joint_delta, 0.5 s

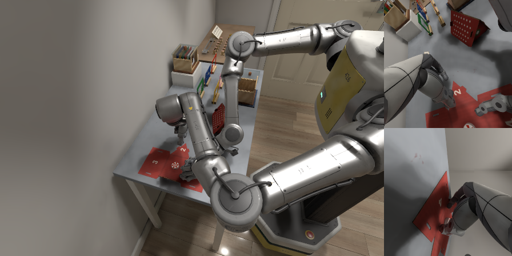R joints 94 5 -114 91 8 -52 60, 587 269 12, 77 -4 -64, 8 100 2, 31, tips 13 16 134, 16 79 134, 7 47 79, -11 44 70. L joints 65 51 -60 103 90 -73 -24, 627 155 47, -3 24 -97, -8 97 24, 16, tips 16 -28 122, 18 -73 123, 7 -47 80, -11 -43 71. Torso joints 634. Base. Camera 432 631 678, 21 -64 -74, -96 -27 -4

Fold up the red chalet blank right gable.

R495499499495498505503500t500501500i501503501m499500500r500500499 L482483488493474518500501t499500500i500501501m500500500r500500500 B500500500
